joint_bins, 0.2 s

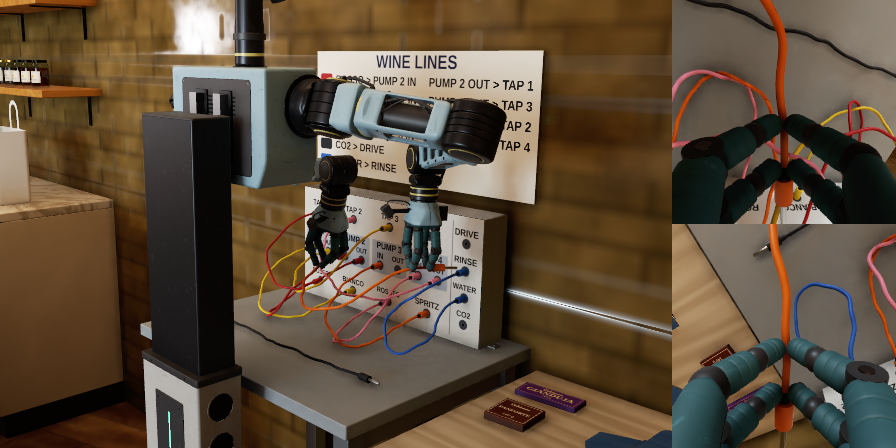R joints 72 80 -97 139 71 -78 -1, 293 -263 240, -5 -1 -100, 47 88 -4, 0, tips 19 -6 132, 19 10 132, -19 10 131, -19 -9 131. L joints 52 9 -92 112 54 -110 28, 256 0 205, 2 24 -97, -29 93 22, 0, tips 19 8 132, 19 -9 132, -19 -9 131, -19 10 131. Torso joints 932. Base. Camera -906 -1302 663, 66 72 -21, 74 -68 1

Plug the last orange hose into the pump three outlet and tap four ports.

137 128 135 127 139 121 103 0 128 128 128 128 128 128 128 128 128 128 128 128 149 111 116 103 142 137 102 0 128 126 127 128 132 126 128 130 126 128 126 127 127 128 128 128
